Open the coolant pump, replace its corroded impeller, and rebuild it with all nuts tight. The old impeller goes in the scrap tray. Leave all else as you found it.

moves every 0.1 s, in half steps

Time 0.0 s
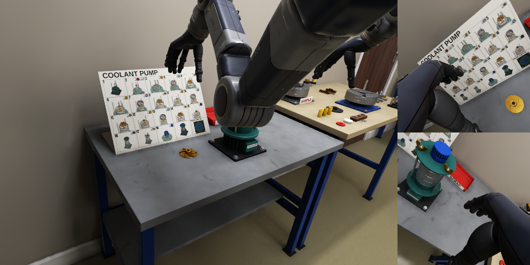C525 R608539454500600500440500580096t515488623i521606624m504606625r487607622l472604602e649547393 L492543449500600500560500420096t515512623i521394624m504394625r487393622l472396602e520534364

R500498496 L500498496
L498498496
L493496495
L485492492503498501500
L477488487e483500493
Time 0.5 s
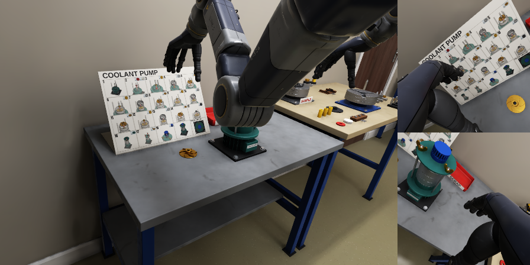C525 R608539454500600500440500580096t515488623i521606624m504606625r487607622l472604602e649547393 L490542449500600500560500420096t515512623i521394624m504394625r487393622l472396602e520534364

L468486481503498501500e474500489
L459482476505496502500e470500486
L453480470505496502500e466502482
L449478466506496504500e461502477
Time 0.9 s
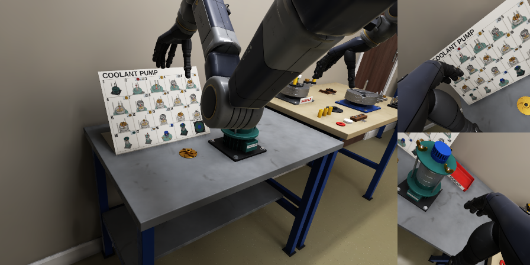C525 R608539454500600500440500580096t515488623i521606624m504606625r487607622l472604602e649547393 L482539445498600504562504422096t515512623i521394624m504394625r487393622l472396602e513534361

L443478460506496504500e459502474
L442476453505496504500e457500468
L441476447505494504500e454500463
L442476440505496504500e453500457
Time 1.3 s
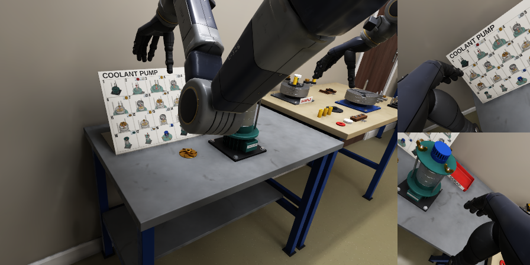C525 R608539454500600500440500580096t515488623i521606624m504606625r487607622l472604602e649547393 L469534435495600508565509424096t515512623i521394624m504394625r487393622l472396602e504535353

L444478434505498504500e454500450
L447480428503498505500e456500444
L453484425502496504500e458500441
L460488422501498502500e463500436
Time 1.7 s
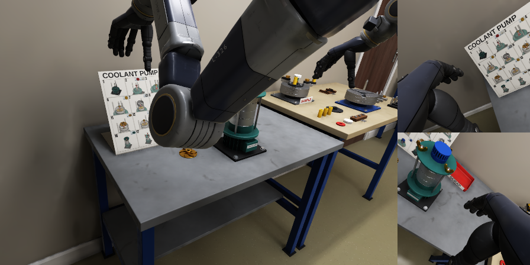C525 R607539454500600500440500580096t515488623i521606624m504606625r487607622l472604602e649547393 L457529420491599510566514426096t515512623i521394624m504394625r487393622l472396602e495535341

L467492418499500503500e469500431
L475494416497500504500e476500427
L484498416496500502500e482500426
R502500499 L491502417496502500500e487500426
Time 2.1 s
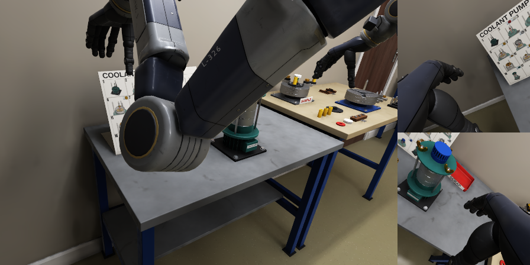C525 R607539454500600500440500580096t515488623i521606624m504606625r487607622l472604602e649547393 L451528402489599509566514426096t515512623i521394624m504394625r487393622l472396602e489536325

L498506418496502500500e493500425
L506508420495502498500e500500426
L513510424494504496500e506498429
L518512430495504496500e510498432
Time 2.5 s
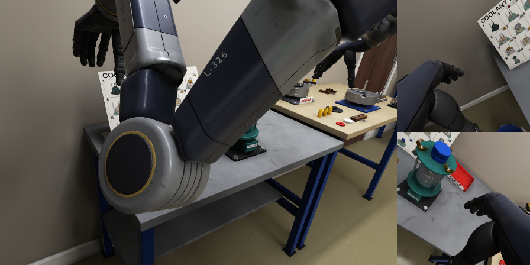C525 R607539454500600500440500580096t515488623i521606624m504606625r487607622l472604602e649547393 L452530385489599505564511424096t515512623i521394624m504394625r487393622l472396602e490536308

L522512434495504496500e514500436
L527512439495504494500e518500443
L530512444495502494500e521498449
L531512450496502493500e521498453
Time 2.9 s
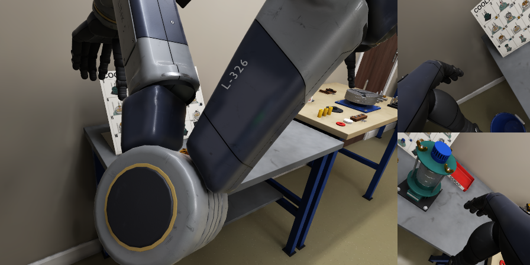C525 R607539454500600500440500580096t515488623i521606624m504606625r487607622l472604602e649547393 L458533372493600502562506422096t515512623i521394624m504394625r487393622l472396602e494536295

L532510457496504493500e521498458
L530510462497504495500e520498465
L526508468497502495500e518500470
L523506475497502495500e515498477
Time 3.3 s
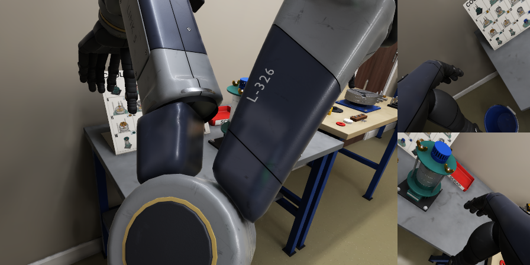C525 R607539454500600500440500580096t515488623i521606624m504606625r487607622l472604602e650547393 L464536363497600501561502421096t515512623i521394624m504394625r487393622l472396602e499536287

L519504479498502496500e515498481
L516502483e511500486
L512502489501502497500e506500490
Le502498495
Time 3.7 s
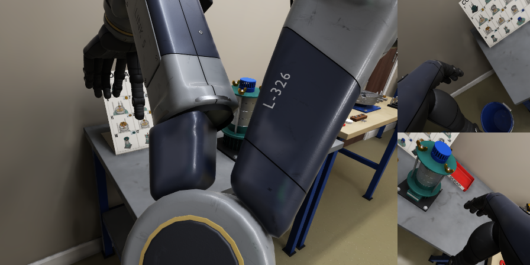C525 R607539454500600500440500580096t515488623i521606624m504606625r487607622l472604602e650547393 L468537360499600500560501420096t515512623i521394624m504394625r487393622l472396602e502536283

hold
hold
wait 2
L503498496
hold
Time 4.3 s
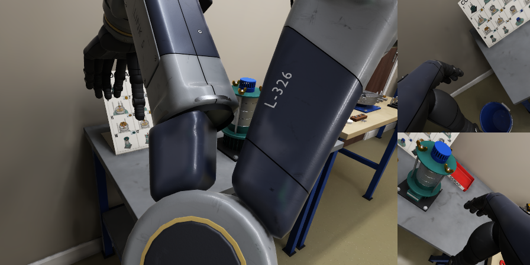C525 R607539454500600500440500580096t515488623i521606624m504606625r487607622l472604602e650547393 L468537360500600500559500420096t515512623i521394624m504394625r487393622l472396602e502536283

L503498496
hold
hold
hold
B506502492
